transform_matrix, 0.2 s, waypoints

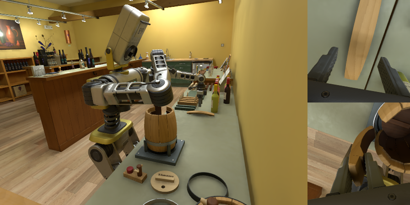R 226 75 306, -11 19 -97, 48 -85 -22, 21. L 404 568 95, 0 0 -100, 1 100 0, 67. Base. Camera 557 -791 554, -36 88 -31, 93 37 -5
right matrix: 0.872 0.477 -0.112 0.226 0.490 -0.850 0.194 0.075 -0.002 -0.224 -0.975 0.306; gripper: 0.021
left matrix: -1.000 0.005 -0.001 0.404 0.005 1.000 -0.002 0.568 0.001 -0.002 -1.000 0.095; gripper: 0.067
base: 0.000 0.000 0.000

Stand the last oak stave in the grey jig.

right matrix: 0.872 0.477 -0.112 0.228 0.490 -0.850 0.195 0.070 -0.002 -0.224 -0.974 0.305; gripper: 0.000
left matrix: -1.000 0.008 -0.001 0.405 0.008 1.000 -0.003 0.569 0.001 -0.003 -1.000 0.086
